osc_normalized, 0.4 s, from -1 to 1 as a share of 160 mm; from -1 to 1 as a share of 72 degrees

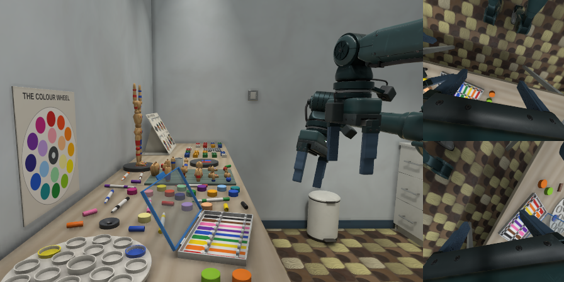R 421 -221 140, 25 21 -95, 71 63 32, 110. L 412 -61 224, 0 0 -100, 0 100 0, 110. Base. Camera 714 457 331, -6 -99 -13, -100 6 1

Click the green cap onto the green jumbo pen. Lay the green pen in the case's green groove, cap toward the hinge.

[-0.250, -0.056, 0.067, -0.098, 0.131, -0.021, -1.00, 0.000, 0.000, 0.000, 0.000, 0.000, 0.000, -1.00, 0.000, 0.000, 0.000]
